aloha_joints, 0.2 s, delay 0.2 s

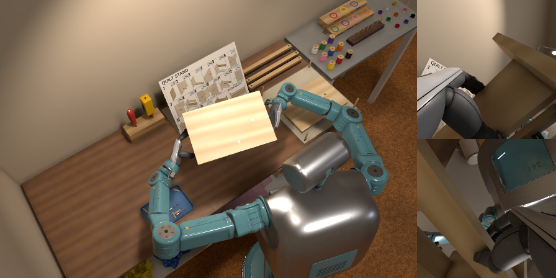R joints 90 18 -71 76 -17 77 -12, 455 85 1101, -11 96 26, -95 -3 -30, 11, tips 16 33 124, 21 59 125, 6 60 125. L joints 40 105 -48 112 41 52 125, 448 320 1105, 3 -100 0, -95 -3 -31, 84, tips 11 1 124, 19 -98 126, 3 -98 126. Torso joints 208. Base. Camera -288 485 2397, 49 -13 -86, -29 -96 -2
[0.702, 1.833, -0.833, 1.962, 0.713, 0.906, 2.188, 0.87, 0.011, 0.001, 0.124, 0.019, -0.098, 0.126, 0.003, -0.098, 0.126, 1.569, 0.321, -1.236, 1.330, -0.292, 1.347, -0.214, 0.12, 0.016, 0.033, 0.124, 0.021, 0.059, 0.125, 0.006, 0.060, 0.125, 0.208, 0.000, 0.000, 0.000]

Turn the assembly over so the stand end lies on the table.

[0.745, 1.653, -0.849, 1.876, 0.714, 0.978, 1.886, 0.72, 0.019, -0.048, 0.117, 0.020, -0.067, 0.128, 0.004, -0.081, 0.125, 1.650, 0.266, -1.240, 1.172, -0.435, 1.485, -0.426, 0.00, 0.020, 0.071, 0.103, 0.019, 0.031, 0.111, 0.005, 0.044, 0.117, 0.208, 0.000, 0.000, 0.000]
